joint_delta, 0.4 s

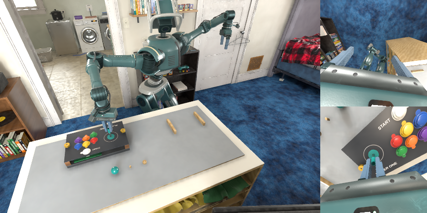R joints 73 132 -86 96 -80 80 26, 94 -665 976, 0 0 -100, -89 -47 0, 13. L joints 128 69 -97 106 112 -113 71, 370 347 1168, 0 0 -100, 50 -86 0, 110. Torso joints 397. Base. Camera 662 -1070 1573, -43 69 -58, 85 52 -2

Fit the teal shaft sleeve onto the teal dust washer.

R503497483500496485501488 B500500500
